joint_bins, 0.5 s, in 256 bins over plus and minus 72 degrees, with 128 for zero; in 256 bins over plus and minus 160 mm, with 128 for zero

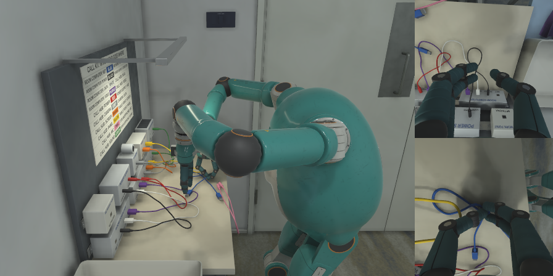R joints 85 67 -84 126 79 -73 -83, 365 -188 18, 0 0 -100, -95 30 0, 0, tips 0 -2 138, 12 6 142, -12 9 143. L joints 101 68 -73 116 100 -88 -19, 424 169 183, 3 0 -100, 0 100 0, 21, tips 0 20 145, 12 -19 146, -12 -18 146. Torso joints 461. Base. Camera 339 1010 682, 2 -93 -38, -100 -2 -1

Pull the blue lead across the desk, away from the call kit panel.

138 134 133 132 142 122 126 60 128 129 128 128 134 129 128 133 130 128 128 128 128 128 128 128 43 128 128 128 128 128 128 128 128 128 128 128 128 128
